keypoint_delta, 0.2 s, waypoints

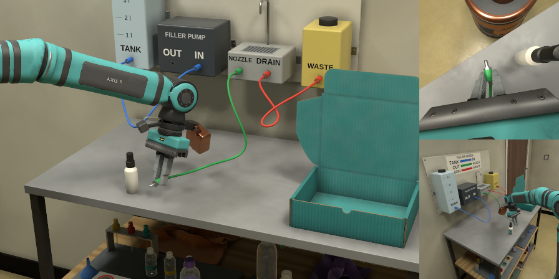R -146 754 1616, -23 94 -24, -73 -1 68, 14. Base. Camera 809, -1 37 93, 100 2 0

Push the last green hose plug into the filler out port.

R500493501490501509511501490 B500500500
